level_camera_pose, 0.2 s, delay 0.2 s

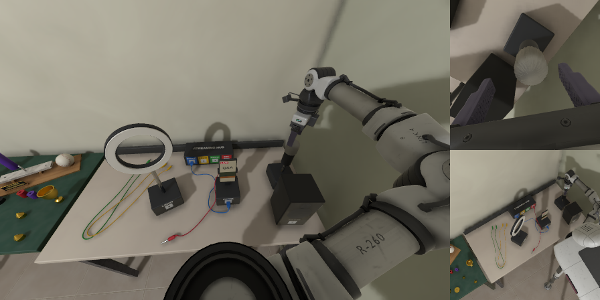R 283 386 472, 0 100 0, 63 0 77, 85. Base. Camera 684, 0 70 72, 100 0 0
R571596368500600500563500577085 B500500500

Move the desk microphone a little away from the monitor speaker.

R572596367500600500563500578085
